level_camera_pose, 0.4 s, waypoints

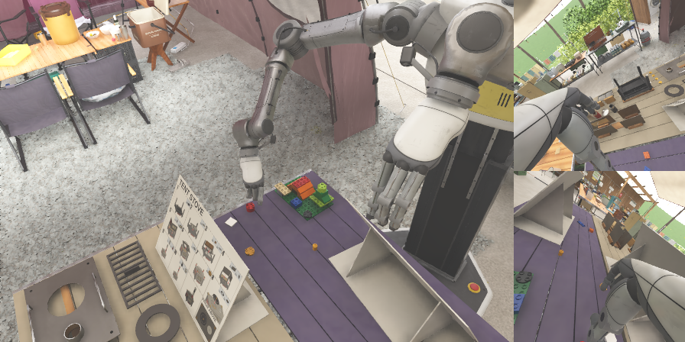R -61 944 907, 2 100 -5, 7 -6 -100, 29, tips 14 19 122, 17 81 124, 7 47 80, -11 44 71. L 186 433 415, 0 100 0, 68 0 73, 104, tips 9 10 133, 25 -112 135, 7 -113 135, -11 -113 131. Base. Camera 1057, -5 67 74, 100 7 0
R485736477502600495507494400029t500500500i500500500m500500500r500500500 L547608354500600500568500573104t500500500i500500500m500500500r500500500 B500500500

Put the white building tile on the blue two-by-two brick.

R474740476499600496477496403025t500503500i500498499
